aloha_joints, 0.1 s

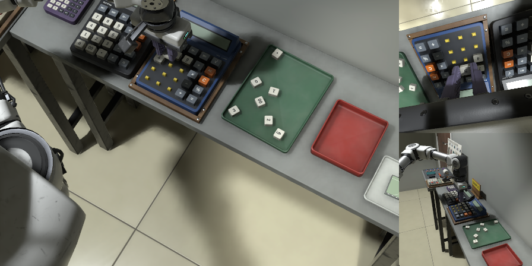R joints -68 103 85 123 76 87 -61, 637 33 85, -1 -1 -100, -10 99 -1, 19. Torso joints 554. Camera 162 -487 1278, 28 28 -92, 59 -81 -6
[-1.181, 1.792, 1.479, 2.143, 1.325, 1.527, -1.067, 0.17, 0.554]

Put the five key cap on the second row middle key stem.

[-1.181, 1.789, 1.484, 2.145, 1.331, 1.524, -1.067, 0.00, 0.554]
